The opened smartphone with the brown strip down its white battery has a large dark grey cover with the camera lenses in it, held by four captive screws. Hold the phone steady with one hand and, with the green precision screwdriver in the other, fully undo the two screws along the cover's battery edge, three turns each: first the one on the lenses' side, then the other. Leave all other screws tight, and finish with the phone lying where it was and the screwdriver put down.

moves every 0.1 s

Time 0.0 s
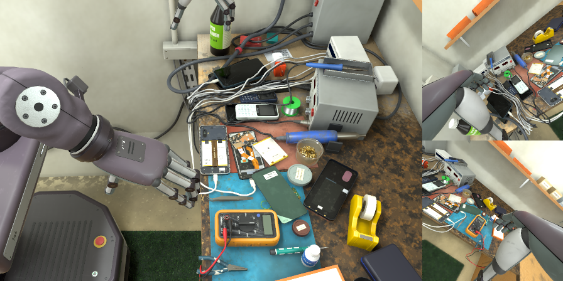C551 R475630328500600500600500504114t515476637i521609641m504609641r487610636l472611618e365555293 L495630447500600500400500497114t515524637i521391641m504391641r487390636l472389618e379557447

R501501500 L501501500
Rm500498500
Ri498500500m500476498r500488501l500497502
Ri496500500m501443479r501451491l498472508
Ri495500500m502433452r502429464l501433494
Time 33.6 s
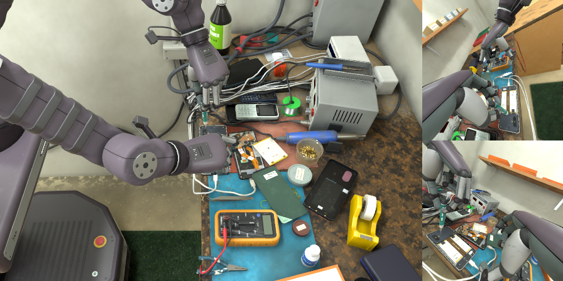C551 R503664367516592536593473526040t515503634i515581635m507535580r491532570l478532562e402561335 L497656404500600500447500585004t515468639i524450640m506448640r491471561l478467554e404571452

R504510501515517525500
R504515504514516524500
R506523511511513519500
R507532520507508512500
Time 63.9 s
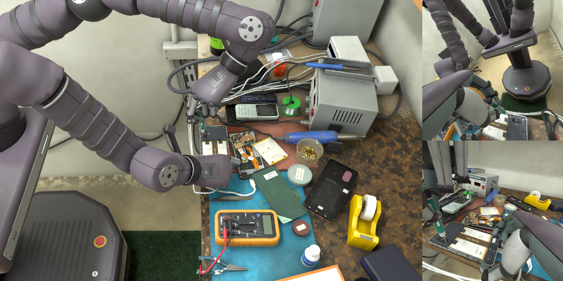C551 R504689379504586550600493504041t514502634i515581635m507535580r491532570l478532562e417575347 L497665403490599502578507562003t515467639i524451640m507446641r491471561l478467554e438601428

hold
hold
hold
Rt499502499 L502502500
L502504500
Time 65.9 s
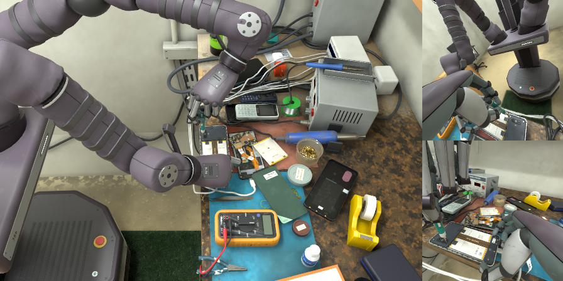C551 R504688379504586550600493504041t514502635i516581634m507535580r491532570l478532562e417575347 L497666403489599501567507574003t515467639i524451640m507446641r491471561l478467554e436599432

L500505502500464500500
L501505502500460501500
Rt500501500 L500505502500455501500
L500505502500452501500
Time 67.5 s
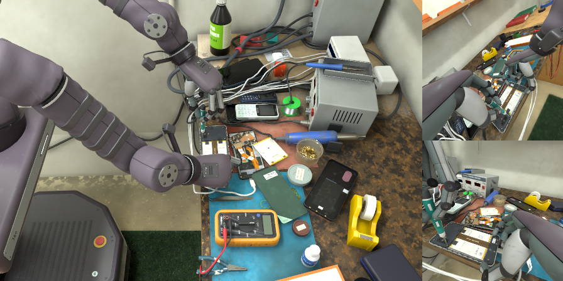C551 R504688379504586550600493504041t514502634i515581634m507535580r491532570l478532562e417575347 L496666404500599488410505543003t515467639i524451640m507446640r491471561l478467554e401562433

L499506500500484500500
L499506500500485500500
Rt500501499 L499506499501486501500
Ri499500500 L500506499501486501500
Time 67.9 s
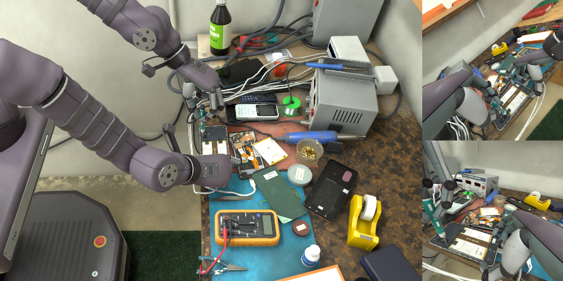C551 R504688379504586550600493504041t514502634i515581634m507535580r491532570l478532562e417575347 L496667404503599488403506525003t515467639i524451640m507446640r491471561l478467554e398560424

L500507499501486501500
L500506499501486501500
L500506499501486501500
L500506499500486501500
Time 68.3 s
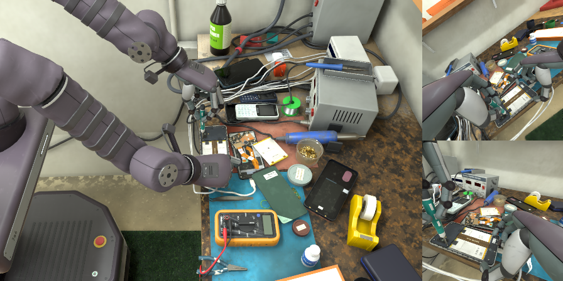C551 R504688379504586550600493504040t514503633i515581634m507535580r491532570l478532562e417575347 L496667403504599489400505508003t515467639i524451640m507446640r491471561l478467554e397559411

Rt500500501i500500501 L500506499500485501500
L499506500500485501500
L499506499501485501500
L499506499501484501500
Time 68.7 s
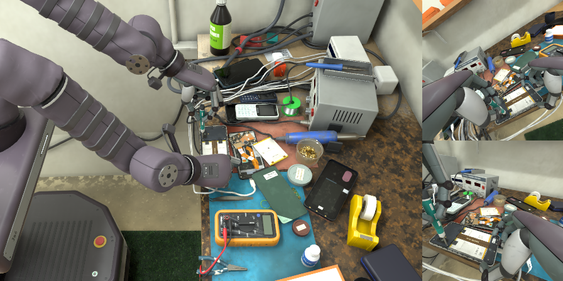C551 R504688379504586550600493504040t514502634i515581635m507535580r491532570l478532562e417575347 L495667403506599489401505490003t515467639i524451640m507446640r491471561l478467554e395561398

Rt499500500 L500505498501484501500
L500505499500483501500
Ri499501500 L500506499500482501500
L501506499500482501500
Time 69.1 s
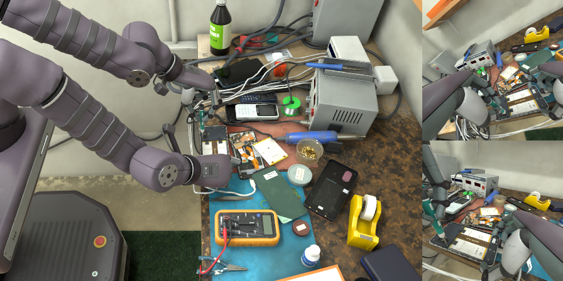C551 R504688379504586550600493504041t514502634i515581635m507535580r491532570l478532562e417575347 L495667403508599491405504469003t515467639i524451640m507446640r491471561l478467554e393566381

L501505498501487501500
L501505498501491501500e495511479
L500505500500494501500
L500505500500496501500e497498500
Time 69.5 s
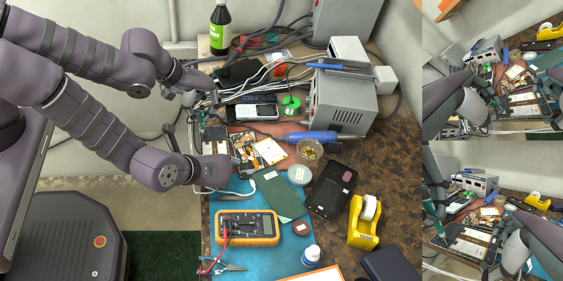C551 R504688379504586550600493504041t513502634i515581634m507535580r491532570l478532562e417575347 L496667403508599493410504457003t515467639i524451640m507446640r491471561l478467554e392571372

L500505500500496501500
Le496498501
L500505499500496500500e496499499
L500505499500496500500
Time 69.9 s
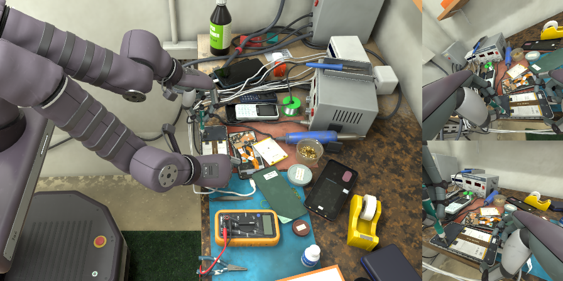C551 R504688379504586550600493504041t513502634i515581634m507535580r491532570l478532562e417575347 L495667403508599493412504453003t515467639i524451640m507446640r491471561l478467554e392571373

hold
hold
L501505500500499501500
Rt500501500
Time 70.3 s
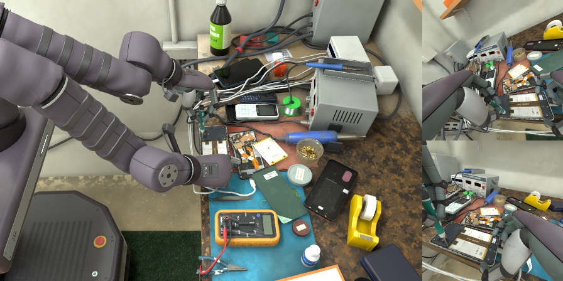C551 R504688379504586550600493504041t513502634i515581634m507535580r491532570l478532562e417575347 L495667403509599493413505451003t515467639i524451640m507446640r491471561l478467554e391571372

Ri499501501
Rt500501499 L501501500500500500500
L500500500
L501497499500503501500
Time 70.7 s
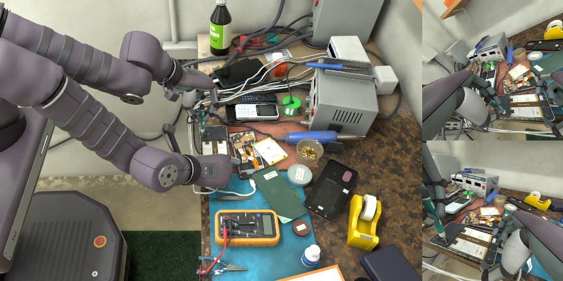C551 R504689379504586550600493504040t514503633i515582635m507535580r491532570l478532562e417575347 L496667403509599494413505450003t515467639i524451640m507446641r491471561l478467554e391571371

L500488500500516501500
L500481499501530500500
L500483501500537499500
L502492501500536500500
